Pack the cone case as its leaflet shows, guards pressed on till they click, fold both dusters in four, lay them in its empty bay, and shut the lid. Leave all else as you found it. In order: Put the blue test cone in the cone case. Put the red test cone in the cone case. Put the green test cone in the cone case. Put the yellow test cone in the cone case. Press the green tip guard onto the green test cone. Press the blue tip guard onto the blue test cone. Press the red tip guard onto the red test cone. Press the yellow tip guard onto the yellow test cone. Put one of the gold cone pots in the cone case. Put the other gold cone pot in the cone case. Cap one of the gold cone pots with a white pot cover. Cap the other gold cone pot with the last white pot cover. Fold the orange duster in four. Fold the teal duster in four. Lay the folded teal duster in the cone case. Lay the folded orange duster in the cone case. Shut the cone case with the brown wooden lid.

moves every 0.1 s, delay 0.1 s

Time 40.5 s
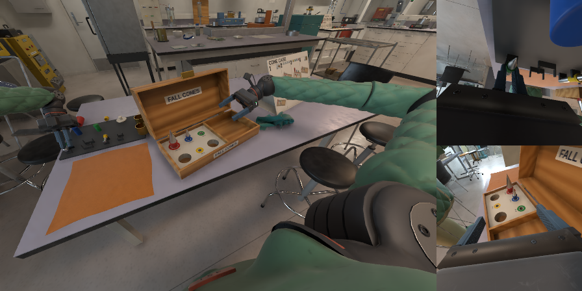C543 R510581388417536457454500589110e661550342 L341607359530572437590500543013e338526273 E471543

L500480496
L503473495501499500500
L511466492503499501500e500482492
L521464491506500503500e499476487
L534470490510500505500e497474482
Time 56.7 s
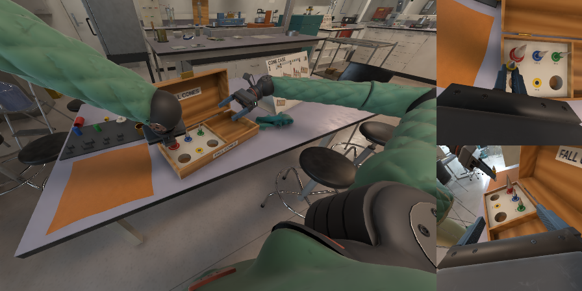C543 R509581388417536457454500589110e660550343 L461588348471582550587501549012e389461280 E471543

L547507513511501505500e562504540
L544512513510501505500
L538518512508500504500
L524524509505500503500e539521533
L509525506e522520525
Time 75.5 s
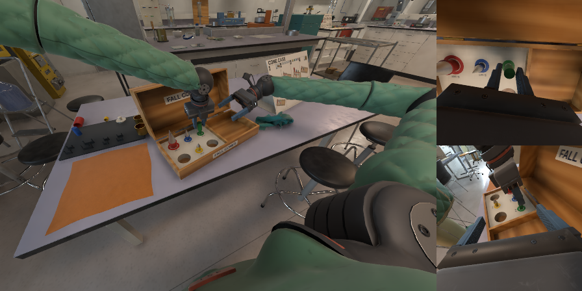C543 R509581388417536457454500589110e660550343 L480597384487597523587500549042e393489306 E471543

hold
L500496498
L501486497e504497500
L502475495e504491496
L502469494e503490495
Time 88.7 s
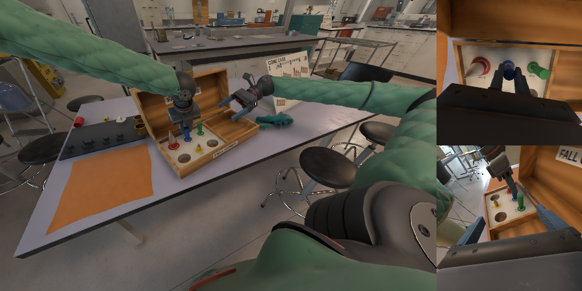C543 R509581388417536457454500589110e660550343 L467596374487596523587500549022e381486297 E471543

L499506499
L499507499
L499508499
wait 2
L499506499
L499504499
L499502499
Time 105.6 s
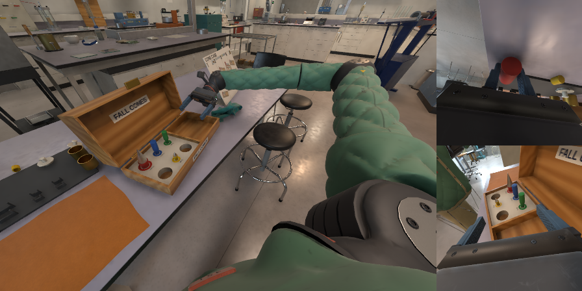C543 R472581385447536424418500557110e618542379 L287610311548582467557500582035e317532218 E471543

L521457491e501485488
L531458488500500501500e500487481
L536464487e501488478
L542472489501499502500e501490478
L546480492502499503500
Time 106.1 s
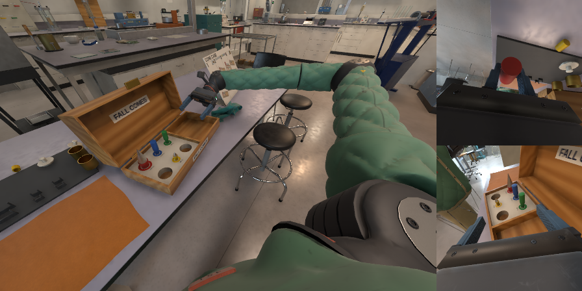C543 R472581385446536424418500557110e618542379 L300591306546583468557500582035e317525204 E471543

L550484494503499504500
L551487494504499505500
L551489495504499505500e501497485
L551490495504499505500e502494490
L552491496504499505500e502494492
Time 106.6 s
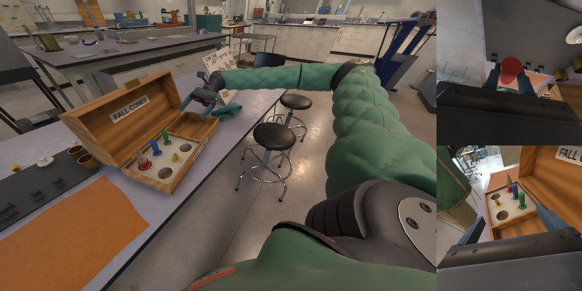C543 R472581385446536424418500557110e618542379 L325584304539588473556500583035e317523192 E471543

L551492496504499506500
L552492496504499506500
L550492496504499505500
L551491496504499505500e502490503
L550491496504499506500
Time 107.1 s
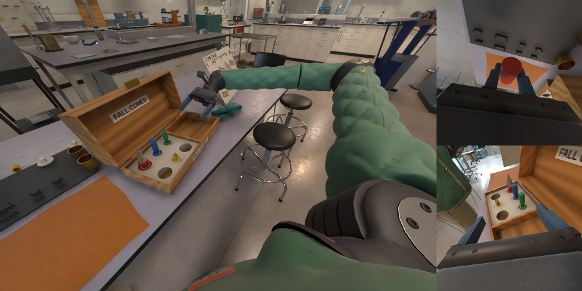C543 R472581385446536424418500557110e618542379 L350581302529594480554501584035e318521187 E471543

L551491497505499506500
L551492498505499506500
L550492500504499506500e503483518
L551492502504498506500e505478524
L551491504504498507500e506475528
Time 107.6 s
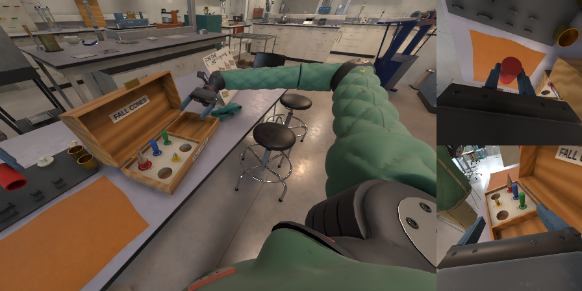C543 R472581385447536424418500557110e618542379 L376577302518598488553501585035e320513192 E471543

L551491506505498507500e508474533
L549491509505498507500e511471538
L548491511505497508500e514468542
L548491512505497508500e518466547
L548492513505497509500e522464551
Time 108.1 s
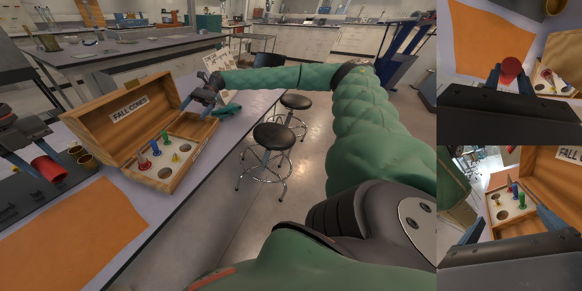C543 R472581385446536424418500557110e617542379 L401573307504600496549501587035e326497210 E471543

L547492516506497510500e528461554
L545492519507497512500e534459557
L540492522508496514500e540458557
L533494523508496516500e544460555
L525495523508496516500e546465551
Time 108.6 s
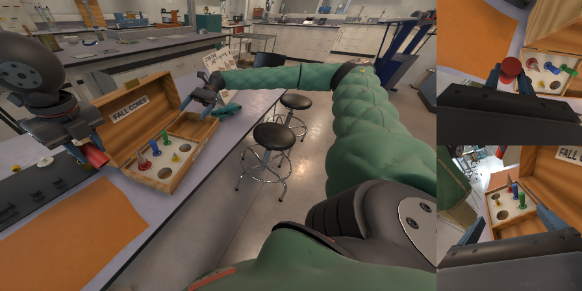C543 R472581385446536424418500557110e617542379 L423570317483598507543501590035e344475237 E471543

L520495522508496516500e546469547
L517495522508496516500e549471545
L517496522508496517500
L514497520508497517500
L511498517508498517500
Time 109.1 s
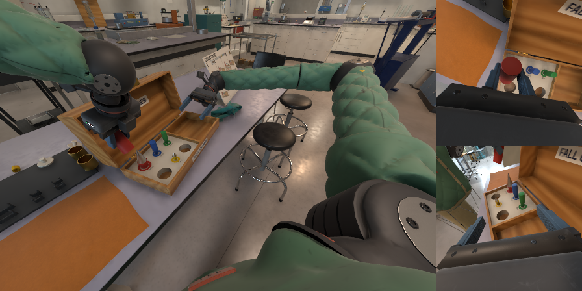C543 R472581385446536424418500557110e617542379 L433569329454587517536501593035e370459258 E471543

L505499512507499517500
L500502508507499517500
L496504506507500517500
L495505505506500517500e543494527
L495511503504500513500e535500526
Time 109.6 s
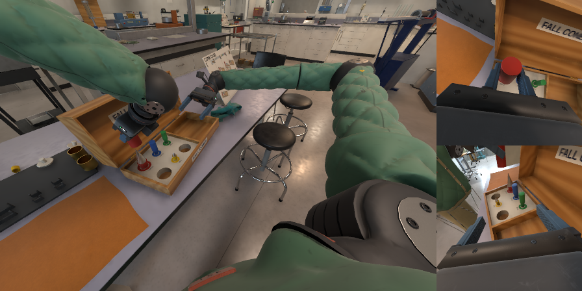C543 R471581384446536424418500557110e616542379 L434570335430566526534500594035e392452271 E471543

L496516502503500508500
L497512500
L498504499
hold
hold
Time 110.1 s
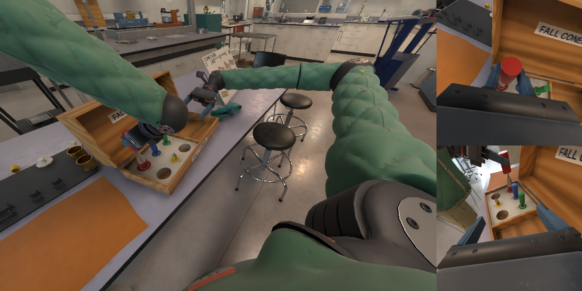C543 R471581384446536424418500557110e616541379 L432575336423558527534501594035e398453276 E471543

hold
hold
L499499499
L498500499
hold
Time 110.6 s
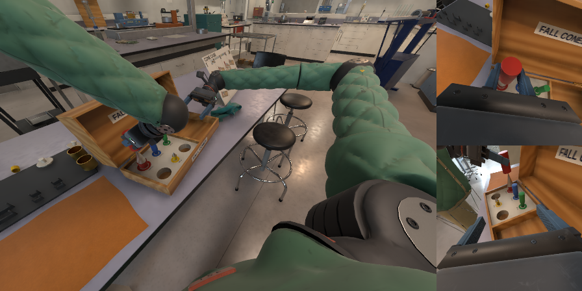C543 R471581384446536424418500557110e616541379 L432575336423558527534501594035e397453276 E471543

hold
hold
L500500498
L499502497
L498504497
L498505497
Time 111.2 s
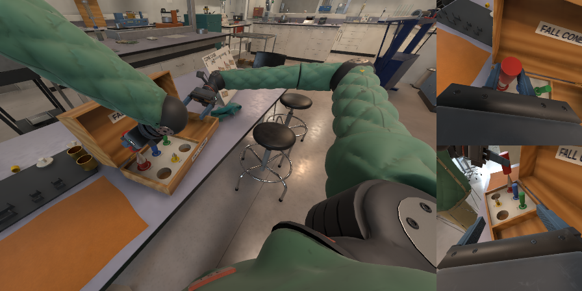C543 R471581384446536424418500557110e616541379 L432576335423558528534500594035e397454277 E471543

L498507498
L499510498
L500513498
L500513498
L500512499
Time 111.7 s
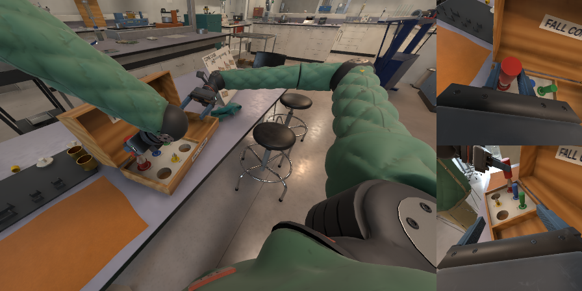C543 R471581384446536424418500557110e616541379 L432582335423558527534501594035e398457281 E471543

L500511499
L500507498
hold
hold
hold
hold
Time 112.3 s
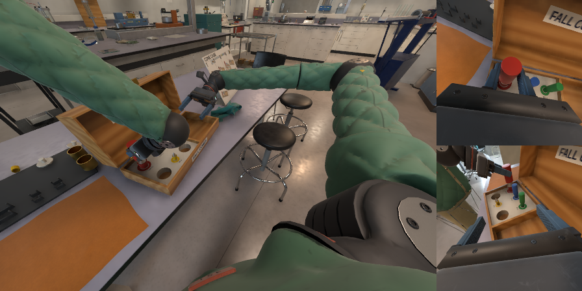C543 R471581384446536424418500557110e616541379 L432586335424558527534501594035e398459284 E471543

L499502500e504504507
L499505500
L499506499
L499505499
L499504499
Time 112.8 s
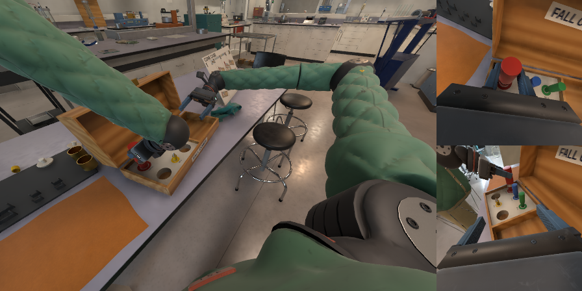C543 R471581384446536424418500557110e616541379 L431588335423558527534501594035e399460285 E471543

L500504499
L500504498
L500504498
L500504499
L500504499
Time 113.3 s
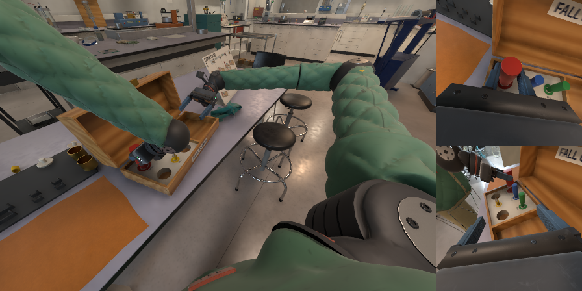C543 R471581384446536424418500557110e616541379 L431591335424558527534501594035e399462288 E471543

L499503499
L499504499500500500500
L498505499
L498506499
L497506500
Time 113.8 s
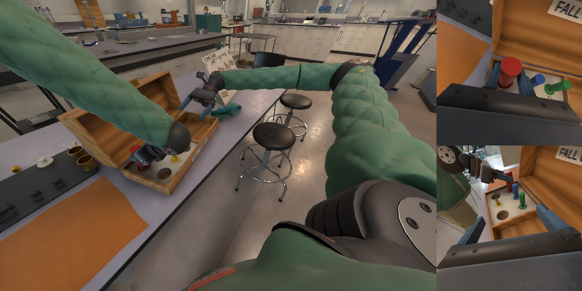C543 R471581385446536424418500557110e616542379 L431592335423558528534500594035e399463289 E471543

L497507500
hold
hold
L497506500
L498504499
L498502499
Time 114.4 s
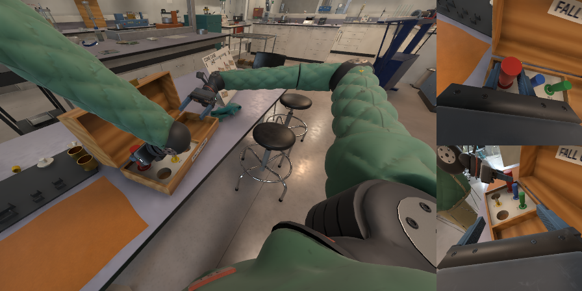C543 R471581385446536424418500557110e616542379 L431592336423557528534500594035e399463289 E471543

L498501499
L499499499
L499498499
L499496499
L500495499
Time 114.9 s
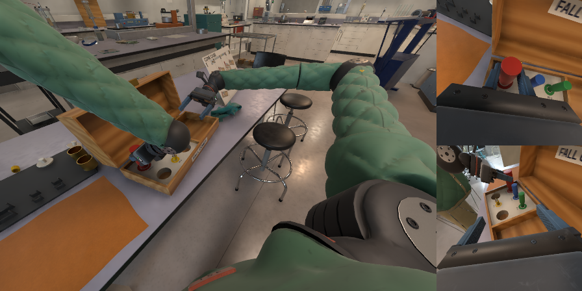C543 R471581384446536424418500557110e616541379 L431591335423558527534501594035e399462288 E471543

L500495498
hold
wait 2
L500499499
L500500499
L500501499
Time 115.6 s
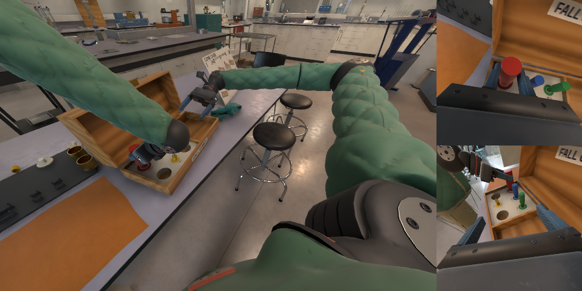C543 R471581384446536424418500557110e616541379 L431591335423558527534501594035e399462287 E471543

hold
L500500498
L500499498501500500519
hold
L500499499
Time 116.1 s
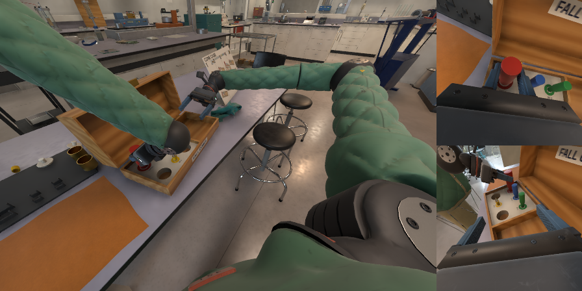C543 R471581384446536424418500557110e616541379 L431592335423558528534500594035e399463288 E471543

hold
L500497499
L502487498e502495495
L504476497e502488488
L506469496e501485484
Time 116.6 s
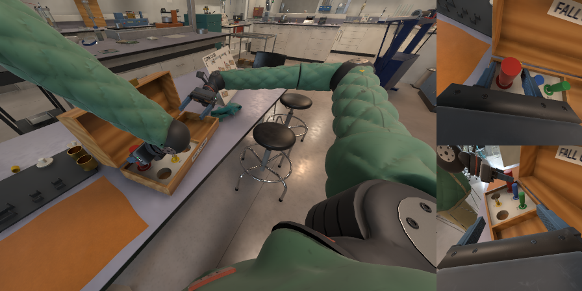C543 R471581384446536424418500557110e617541379 L432588335423558528534500594054e400459285 E471543

L505470496
L503481497
hold
hold
hold
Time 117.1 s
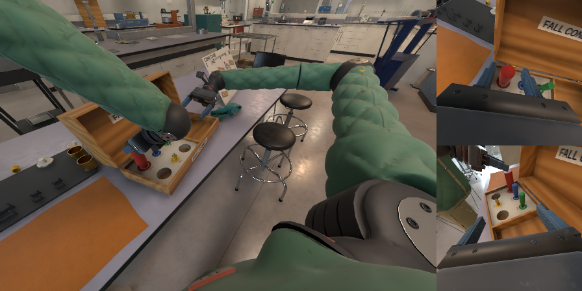C543 R471581385446536424418500557110e616542379 L434579334423558528534500594054e399455280 E471543

L501495498498500496500
L502490496496500491500
L502485495495500486500
L502484494495500483500
L500485493494500481500
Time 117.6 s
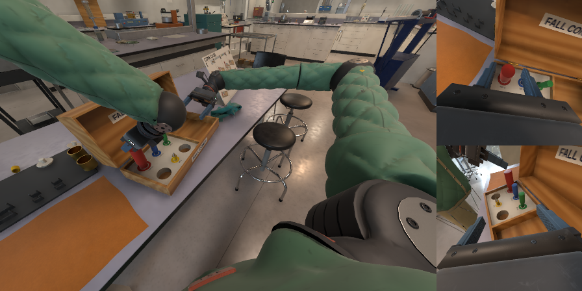C543 R471581384446536424418500557110e616541379 L435575333432570524534501594054e386455270 E471543

L497488489493501482500
L492492484492502482500
L487495480493503482500e448523466
L483498476493504482500
L481500474492504483500
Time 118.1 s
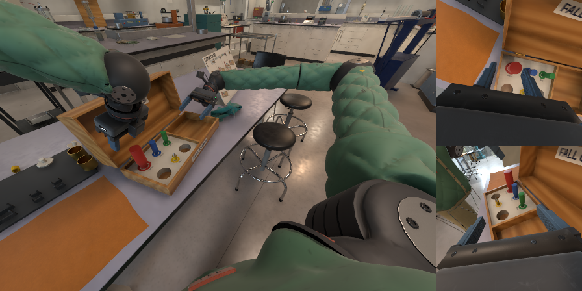C543 R472581384446536424418500557110e617542379 L431571326459590516537500593054e359465251 E471543

L480501473492504483500
L476502474492504483500
L470502475492504483500e453543452
L462504476492504484496e455547448
L455504479493504486500e461547449
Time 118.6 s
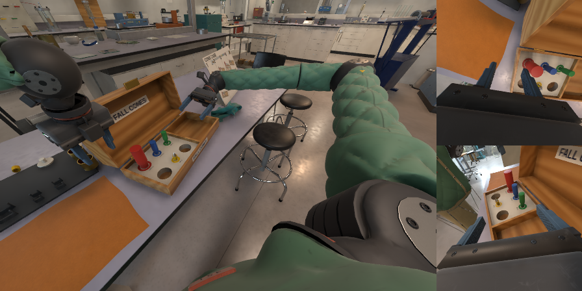C543 R472581385446536424418500557110e617542379 L419572314489599505545500589054e334484225 E471543

L451506482493504488493e468545453
L451506486494503490500e476540459
L450507488495503491497e481537463
L449506491495503492500
L448507493495503492500
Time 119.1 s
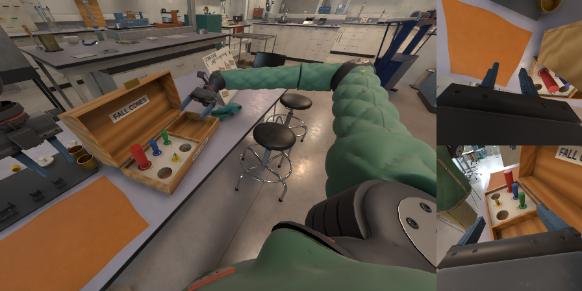C543 R472581385446536424418500557110e617542379 L394576306509599495550500586044e322505201 E471543

L449508499495502493500
L450509504494502493500e494518495
L451509510494503493500e496512504
L451510513495503493500e497510511
L453510516495503494500e497509518
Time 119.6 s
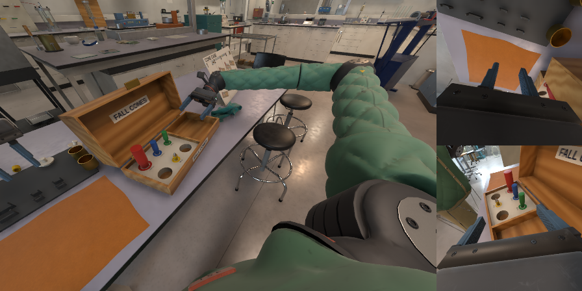C543 R472581385446536424418500557110e618542379 L368581308523596485555500584044e319515196 E471543

L454509518495503494500e498506524
L455510520496503494500e499505528
L454510521496503494500e500505532
L455510521495502494500e500506535
L455509521495502494500e501507539
